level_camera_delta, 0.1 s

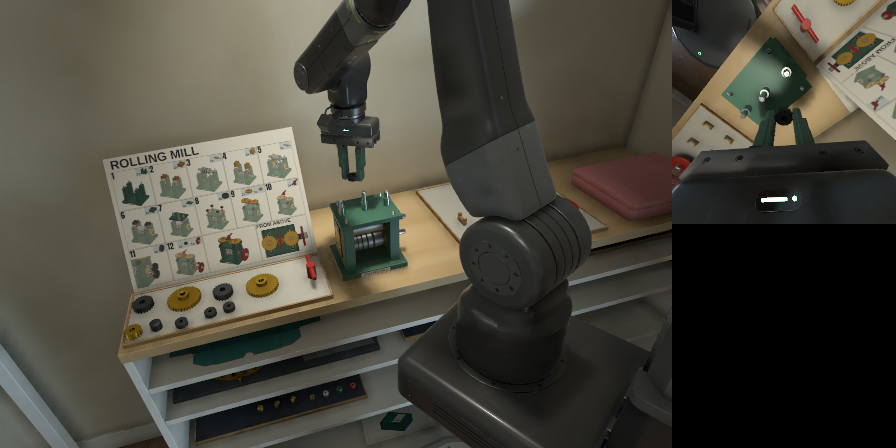R -1 424 826, 0 100 0, -91 0 41, 23. Camera 629, -5 55 83, 100 9 0

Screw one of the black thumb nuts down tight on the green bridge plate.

R526510508500466500477
